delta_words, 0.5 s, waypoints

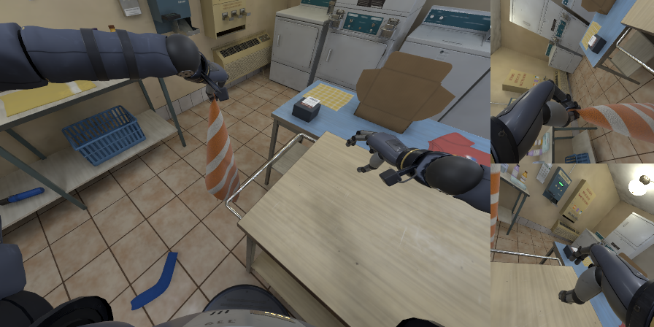R 336 409 372, -9 91 41, -19 -42 89, 67, tips 15 5 124, 23 88 125, 6 88 125, -10 40 66, -21 39 59. L -101 309 537, -26 89 36, -62 13 -77, 0, tips 15 -39 125, 24 -50 125, 6 -47 125, -10 -43 56, -22 -42 51. Base. Head 3 50. Camera 1471, 0 77 64, 100 0 0

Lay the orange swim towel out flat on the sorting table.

R right 0 close 1t500501500i500500500r500500500l500500500 L right 0 tipaway 0 open 1t504468485i495515493m498514491r500501501l500500500 B493500476
